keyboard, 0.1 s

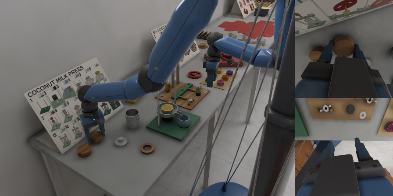R 293 661 1172, 0 100 0, 41 0 91, 61. L -276 761 900, 0 100 0, 88 0 47, 56. Base. Camera 788, -3 54 84, 100 6 0

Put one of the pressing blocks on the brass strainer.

L> d8 r13 w2 x11
